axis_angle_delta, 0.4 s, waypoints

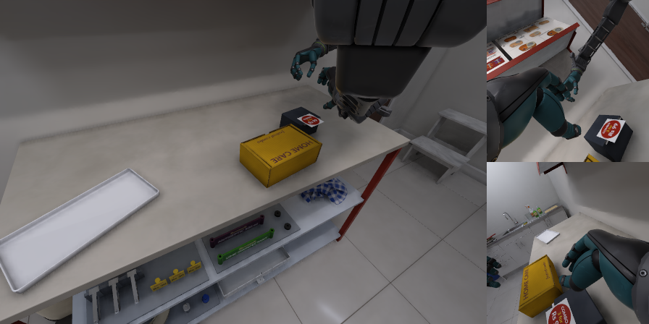R 303 -68 1075, -56 64 -53, 75 66 1, 16, tips 15 31 124, 21 63 125, 4 62 125, -12 63 121. L 138 66 1089, 51 -43 -74, -46 59 -66, 60, tips 15 -10 124, 21 -84 126, 4 -84 125, -12 -85 122. Base. Camera -122 704 1359, 51 -55 -66, -70 -71 5

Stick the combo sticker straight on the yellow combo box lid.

right position: 0.0 0.0 0.0; gripper: 1.6; thumb: 0.0 0.0 0.0; index: -0.1 0.1 0.0; middle: 0.0 0.0 0.0; ring: 0.0 0.0 0.0
left position: 0.8 -6.9 2.2; rotation: -0.20 0.30 0.93 19.2; gripper: 5.9; thumb: 0.0 0.0 0.0; index: 0.0 0.0 0.0; middle: 0.0 0.0 0.0; ring: 0.0 0.0 0.0
base: 0.0 0.0 0.0
